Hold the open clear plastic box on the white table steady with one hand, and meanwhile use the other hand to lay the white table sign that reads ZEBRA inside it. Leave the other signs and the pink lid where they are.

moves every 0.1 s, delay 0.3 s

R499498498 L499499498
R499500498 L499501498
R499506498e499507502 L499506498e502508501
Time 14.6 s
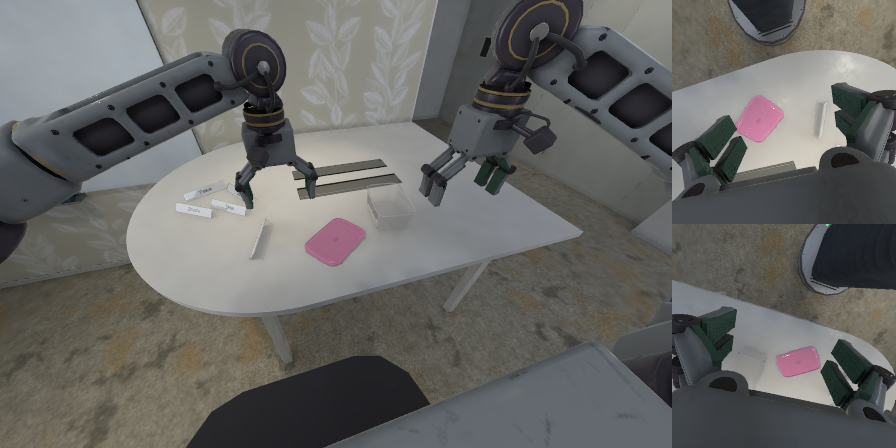C543 R558558337499600500404499472112e637545293 L472566345501600499404500472112e394537288

R499513498e499515502 L499512499e502515501
R500519499e499522502 L499520499e502522501
R499523499e499524502 L499523499e501525501
R499525499e500524501 L499525498e501525501
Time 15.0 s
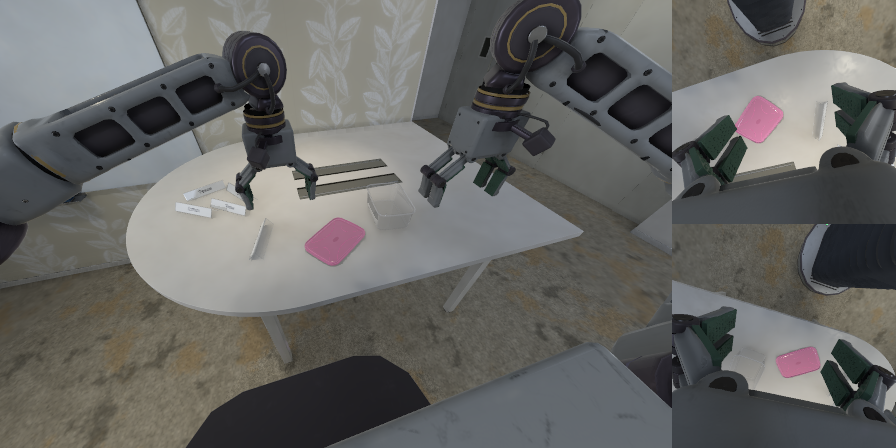C543 R558559336499600500404499472112e638545292 L472566345501600499404500472112e393537288

R499524498e500523501 L499523498e501524501
R499519498e499521501 L499520498e501521501
R499517498e499520502 L500518498e502520501
R499518498e499521502 L500518498e502521501
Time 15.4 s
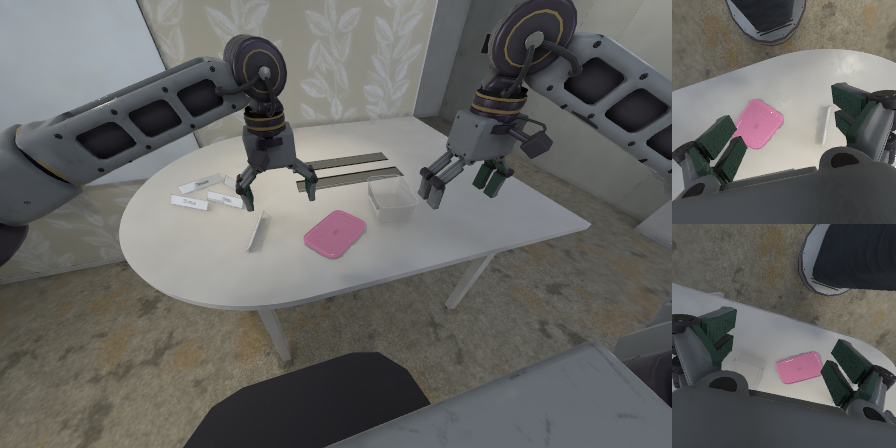C543 R558560337499600499404499472112e638544292 L472568345501600499404500472112e393537288

R499520498e499523502 L500521499e502523501
R499520499e499523502 L499521499e502523501
R499521499e499523502 L499521499e501524501
R499519499e499522502 L499518498e501522501
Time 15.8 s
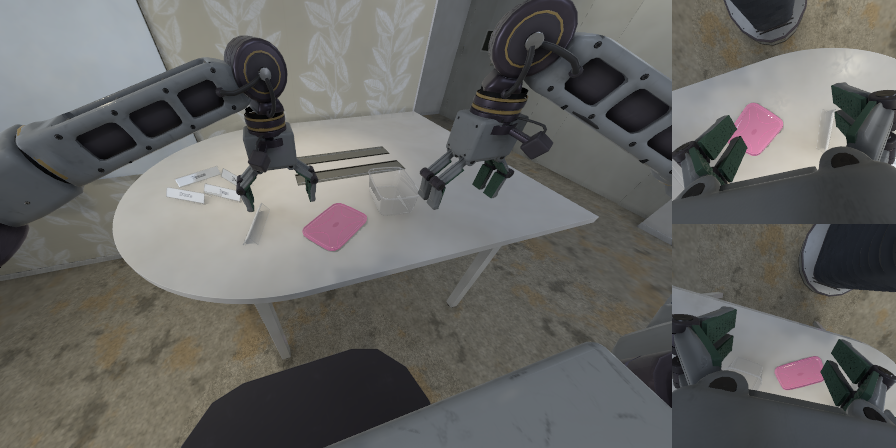C543 R558560336499600500404499472112e638545292 L472568345501600499404500472112e393538288

R499518498e499521502 L499518498e501521501
R500515498e499519502 L499516498e502519501
R500511498e498518504 L499511499e503516501
R499504499
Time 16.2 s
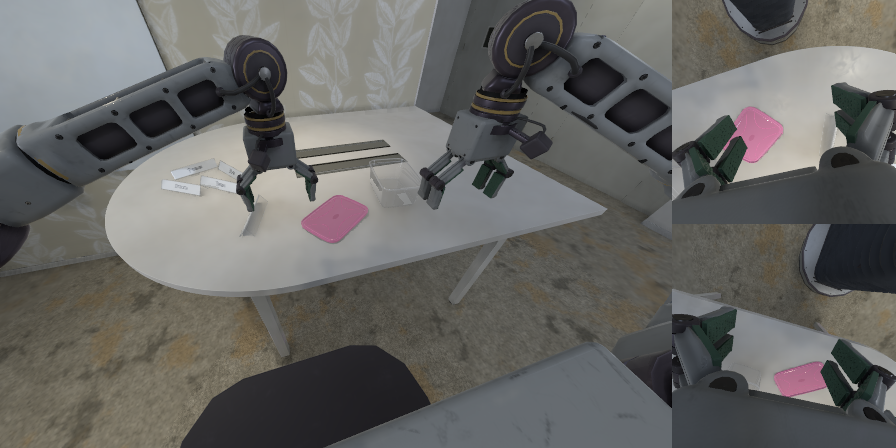C543 R558560337499600500404499472112e638546292 L472568345501600499404500472112e393538288

hold
L499498498
hold
hold
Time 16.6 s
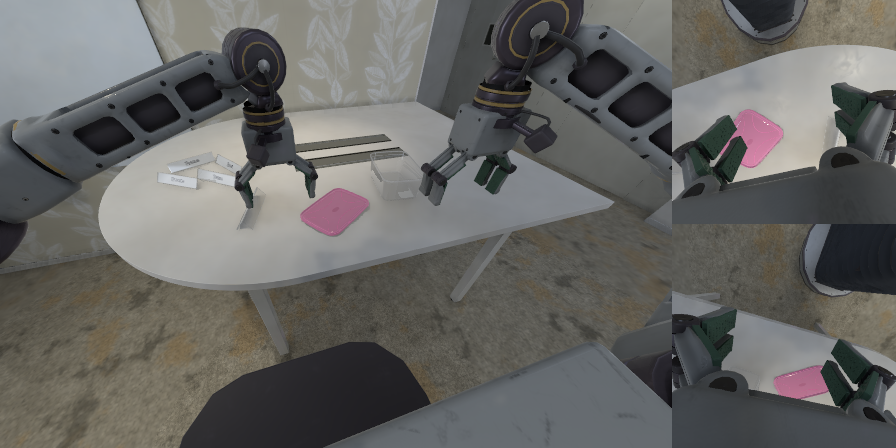C543 R558558337499600500404499472112e637545293 L472565345501600499404500472112e394537288

R500499498500509500500 L497500497500499499500
R500499498500519500500 L493499494499497497500e490497493
R499499498500530500500 L487499489497494494500e483494488
R498499498500538500500 L482498486496491493500e477500484
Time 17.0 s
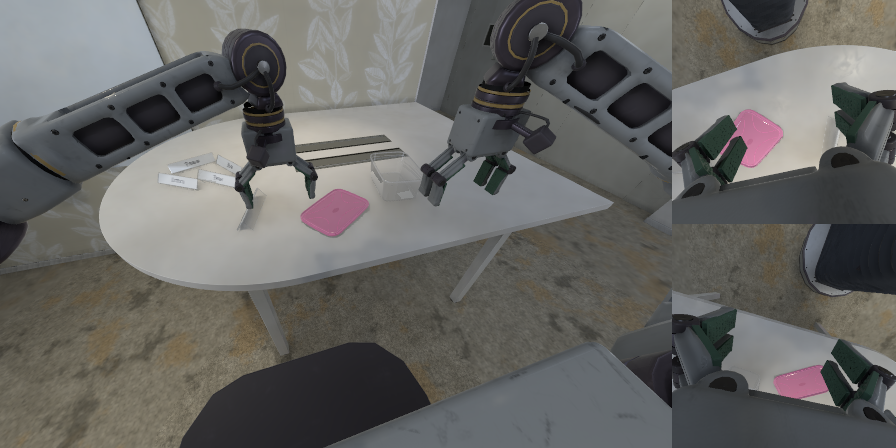C543 R558558337499600500403499477112e637545293 L471566344501600499404501471112e393537288

R498498499500541500500 L478499484496490492500e475508483
R499499499500541499500 L477500482496491492500
R500499499500541499500 L476499482496491492500
R500499498500541500500 L476499481495490491500
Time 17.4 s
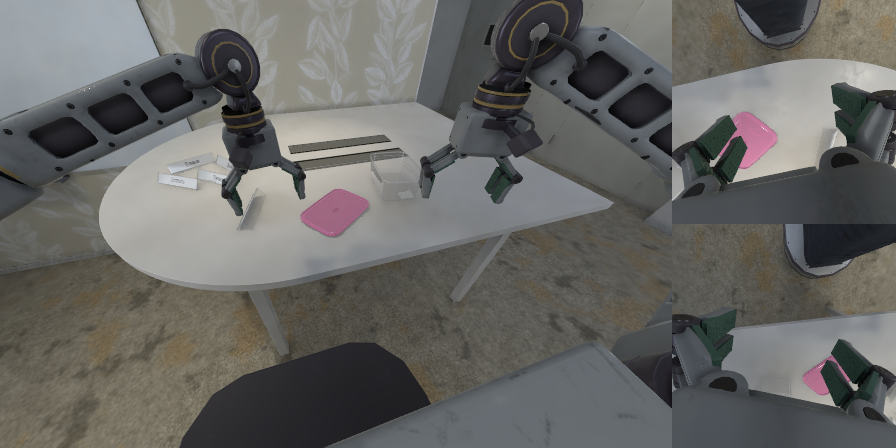C543 R558558337499600500404499527112e637545293 L465566340511599495408508461112e384537282

R500498498500541500500 L475499480495490491500
R499498498500540500500 L473499479495490491500
R499499499500538500500 L470499477495488490500
R496499500501531500500 L471499478494488490500
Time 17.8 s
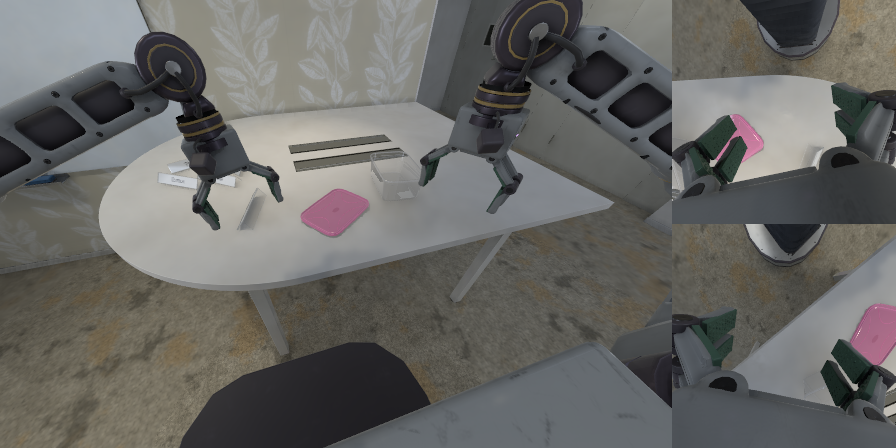C543 R558558337499600499436500577112e638545293 L455566332524597492416516447112e372542271

R492499502502524499500e495495507 L474499480494488489500
R484498505503520499500 L479499484494488489500e482509468
R474498510504519499500 L483499487494487489500e485507470
R463500514504519499500 L488498491494488490500e490509478
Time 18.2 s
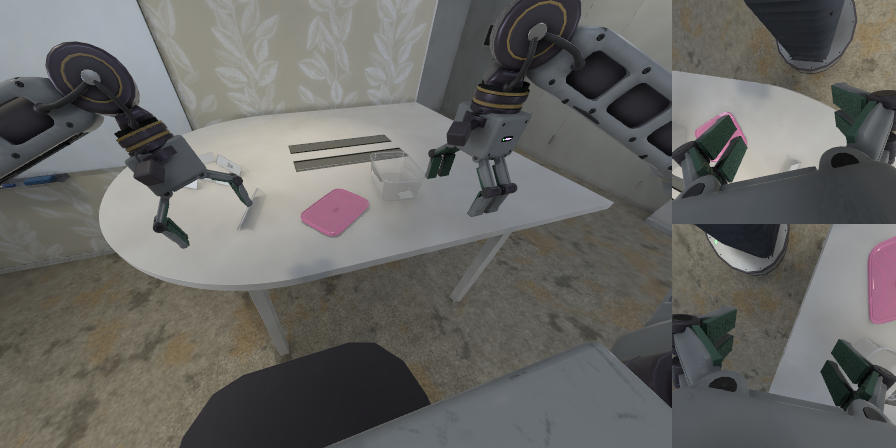C543 R557558337500600501478499598112e637544294 L444566324539591491430523433112e361548256

R455502517503519500500 L492499494495489491500e493511483
R451503519503519501500 L496499496496491492500
R449503519504518501500e462487535 L499498498497494494500
R449505519504518501500e462478529
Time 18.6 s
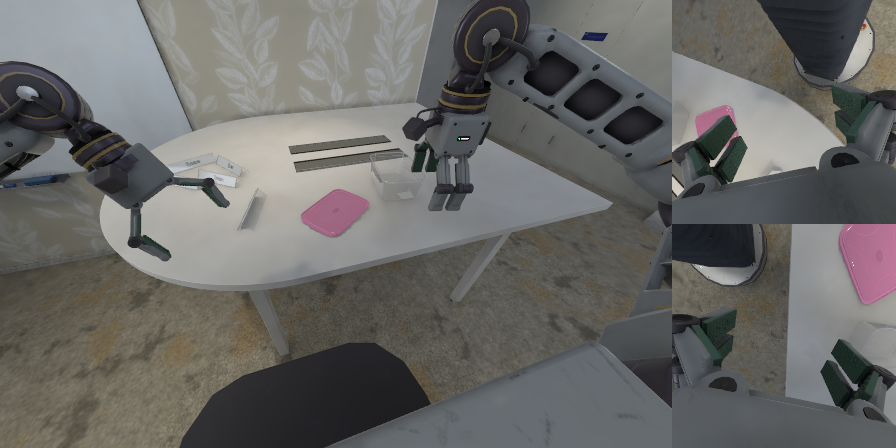C543 R545558342502600505503495600112e631542302 L439566320552585492445526421112e356550247

R450507519505519501500e461477525
R450509519505519501500e459486525 L500499498500500500500
R450510519505519502500e456491524
R449511519504519502500
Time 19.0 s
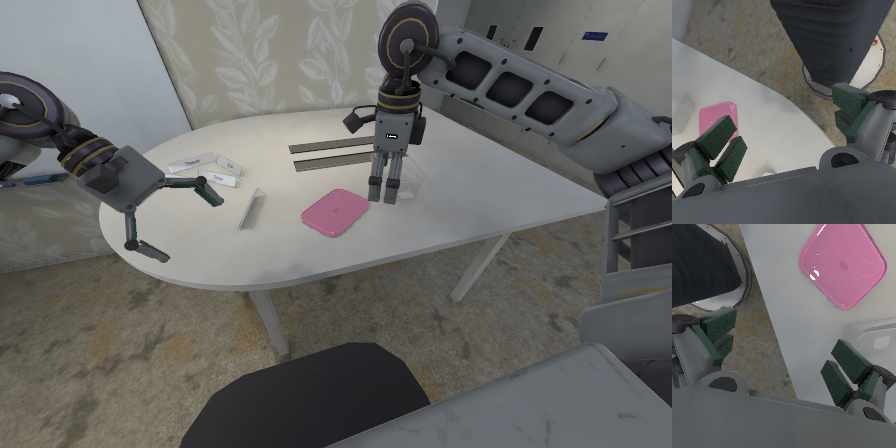C543 R521561352504600509534490594112e612534319 L438566320559581493453527416112e355552243

R450513519504518502496
R450514519505518502500
R451514519505518503489
R450515520505519503500
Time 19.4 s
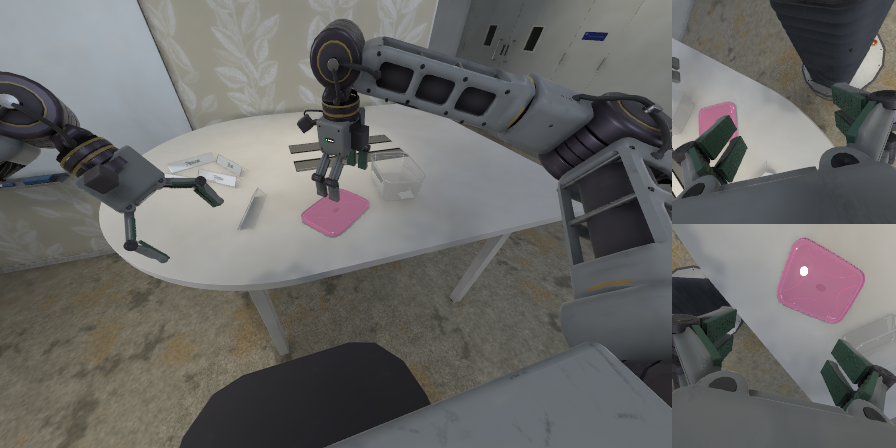C543 R503566359506599512556486582112e598531327 L438566319559581493453527416112e355552242

R451515520505519503490
R449515520506518503500
R450515519506518503490
R450515519505518504500
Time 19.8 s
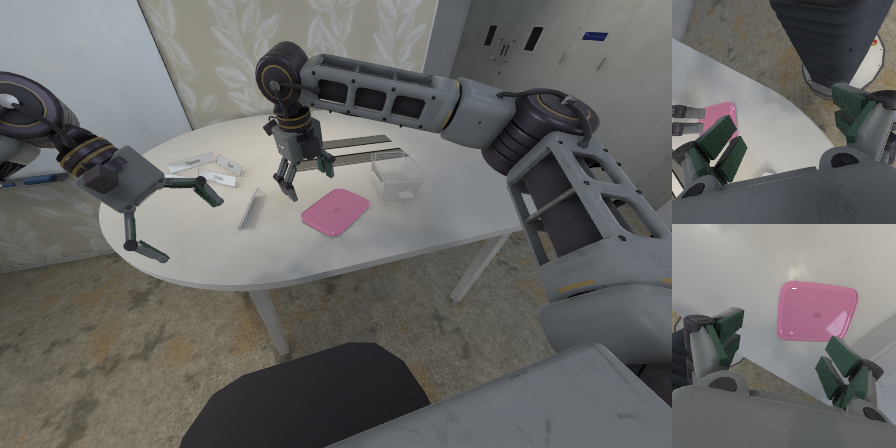C543 R482572368508598517576483563098e577530333 L438566319559581493453527416112e355552242

R450515520505519504491
R453515520505518504500
R456514518506517504500
R461512516506515504496
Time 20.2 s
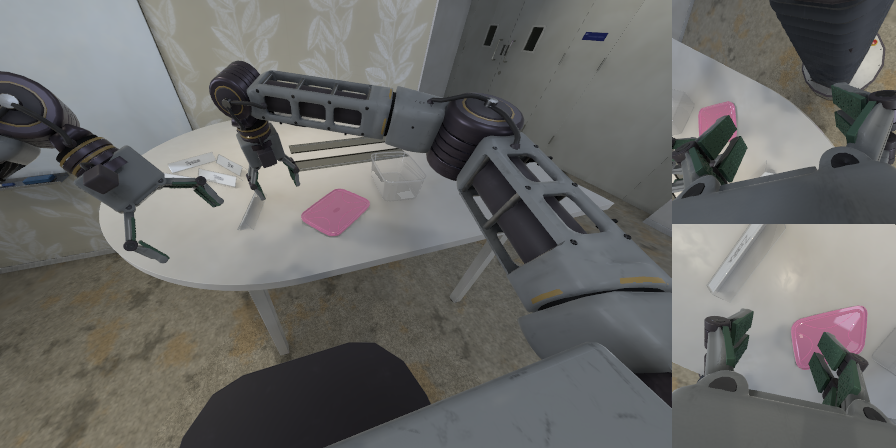C543 R461579376510597521591483539081e555532334 L438566319559581493453527416112e356552242

R466510514505514504500
R474508511504512503500
R482505508504509503500
R490503504503506502500
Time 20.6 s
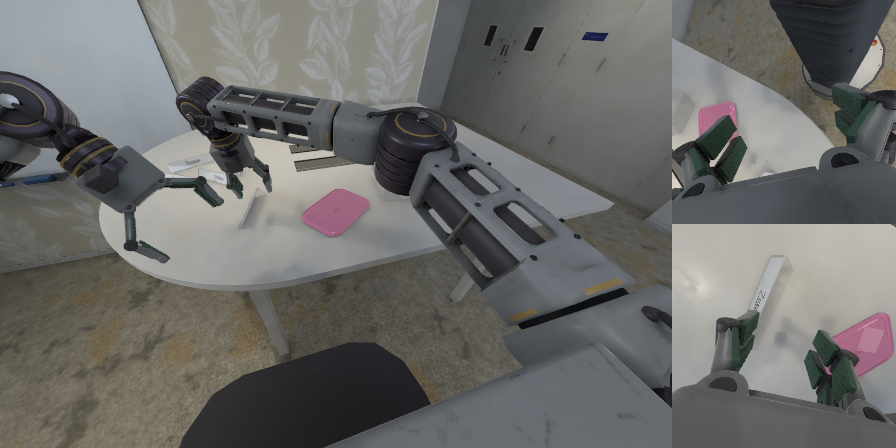C543 R442585384511596525598485514072e531535330 L438566319559581493453527416112e356552242

hold
hold
hold
hold
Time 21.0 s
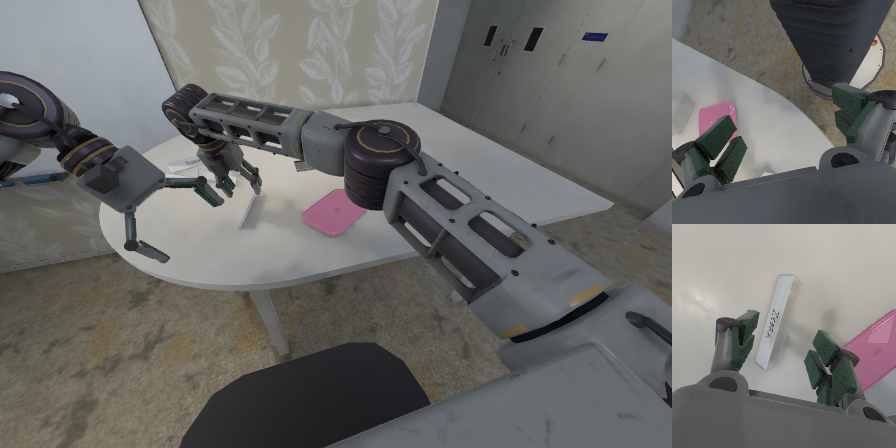C543 R435588387512595527599487501072e518538324 L438566319559581493453527416112e356552243

hold
hold
R503497498 L502498499
L503497498
R503497498
